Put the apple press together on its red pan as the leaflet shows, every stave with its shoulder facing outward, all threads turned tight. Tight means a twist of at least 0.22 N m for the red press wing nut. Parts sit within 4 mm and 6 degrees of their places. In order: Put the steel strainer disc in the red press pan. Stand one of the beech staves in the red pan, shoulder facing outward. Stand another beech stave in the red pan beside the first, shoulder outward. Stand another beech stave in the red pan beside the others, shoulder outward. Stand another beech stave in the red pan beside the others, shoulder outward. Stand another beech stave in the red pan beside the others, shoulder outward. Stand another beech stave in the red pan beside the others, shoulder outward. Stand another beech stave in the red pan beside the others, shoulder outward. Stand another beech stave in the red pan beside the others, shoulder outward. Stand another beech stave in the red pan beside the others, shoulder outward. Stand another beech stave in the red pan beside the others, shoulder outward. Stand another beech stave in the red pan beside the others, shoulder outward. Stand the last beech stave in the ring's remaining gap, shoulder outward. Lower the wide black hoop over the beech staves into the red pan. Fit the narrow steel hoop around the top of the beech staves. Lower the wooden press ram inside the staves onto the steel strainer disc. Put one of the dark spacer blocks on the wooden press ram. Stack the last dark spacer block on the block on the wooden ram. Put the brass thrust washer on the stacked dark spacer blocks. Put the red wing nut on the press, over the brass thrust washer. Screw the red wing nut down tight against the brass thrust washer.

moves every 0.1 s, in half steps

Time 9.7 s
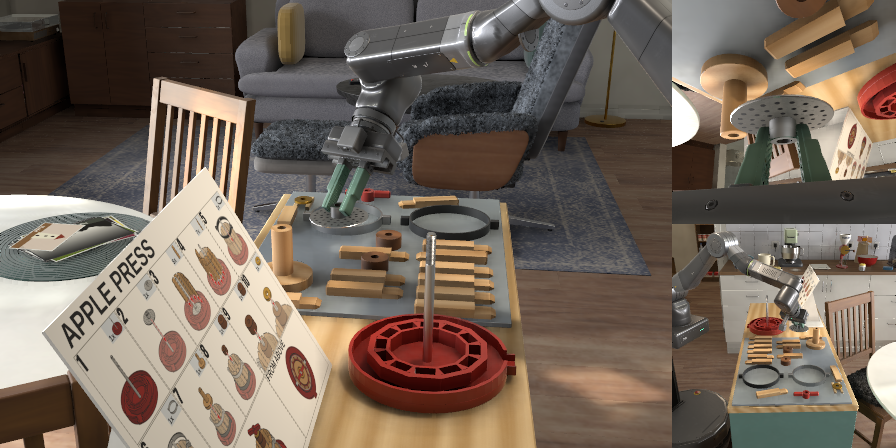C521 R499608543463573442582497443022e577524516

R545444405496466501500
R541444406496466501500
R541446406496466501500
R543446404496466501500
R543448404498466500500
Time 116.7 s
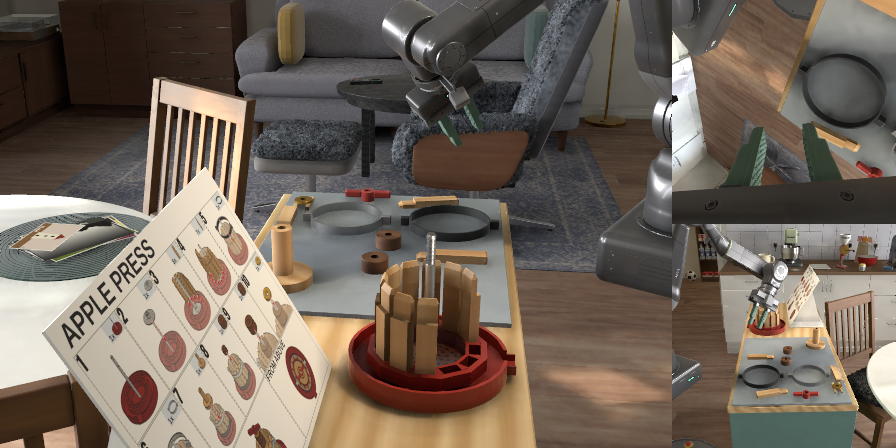C521 R552591583543578545420556479033e599489565

hold
hold
hold
hold
hold
R500504498495498497500
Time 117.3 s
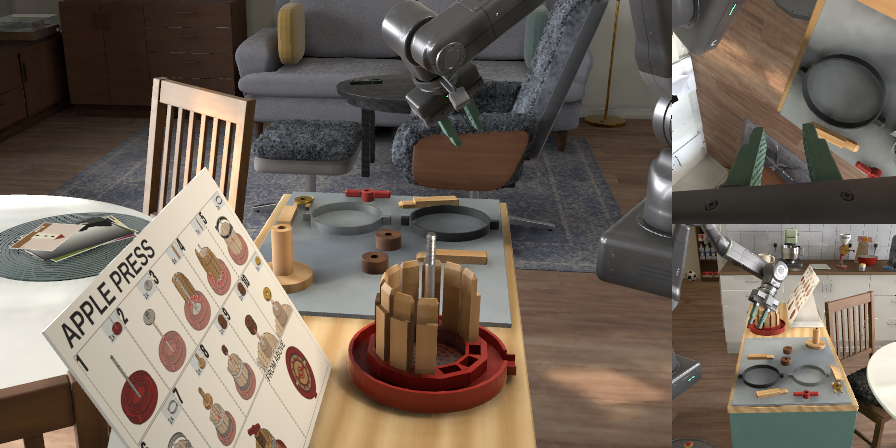C521 R552591583543578545420556479033e599489565

R495512493488494492500
R486522488481490485500
R481530483473486482500
R476536480462482480500
R474538476456478479500
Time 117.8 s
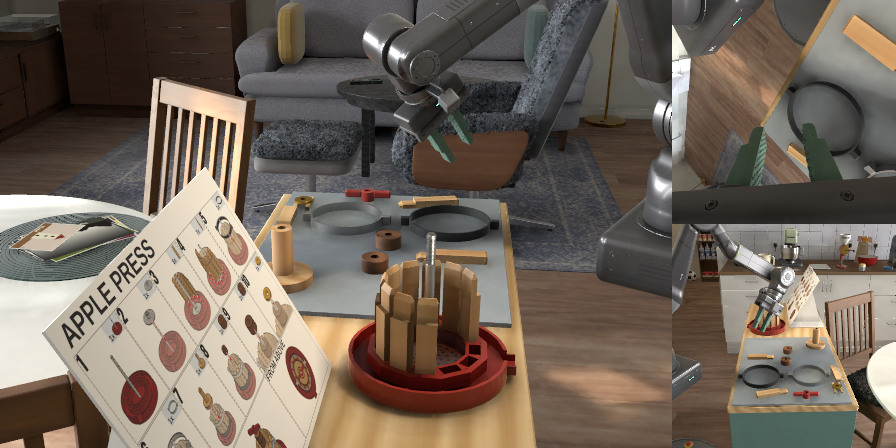C521 R548597579550580533432560459033e591494564

R471542474456478479500
R471542474456478479500
R474542476454476479500
R476542476452476480500
R476542476452476482500
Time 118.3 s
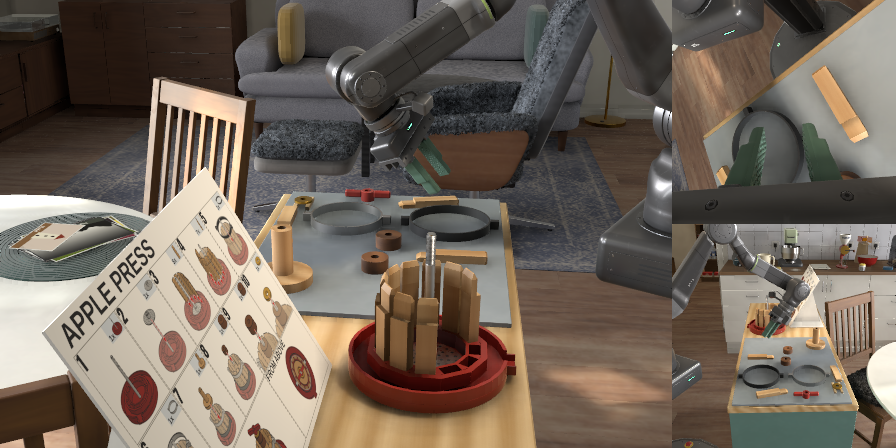C521 R540609572562578511456546423033e576505565

R474542478452478482500
R476540478452478482500
R480538479453478484500
R486536480455478487500
R491534483460480489500
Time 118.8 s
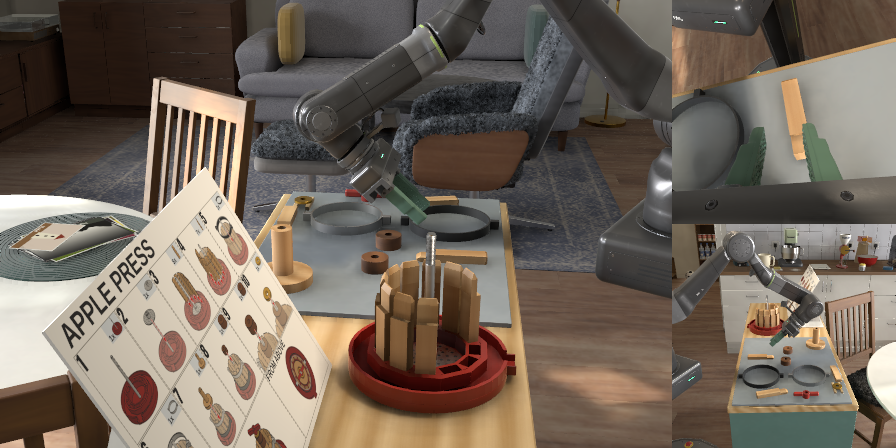C521 R533620566573568494481512403033e562520566

R498532490472488492500
R505528495
R508516499498500500500
hold
hold
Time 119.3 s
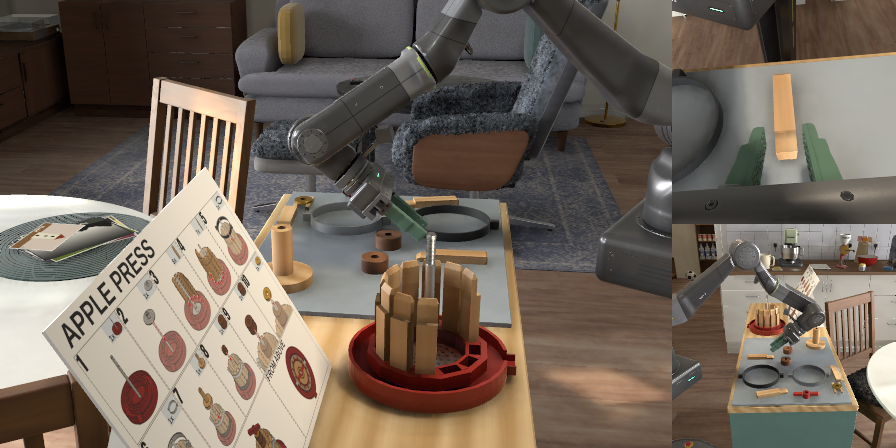C521 R533626565576564489486500401033e558526566

hold
R504508499
R508520499
R512530500
R512534500
R512530498
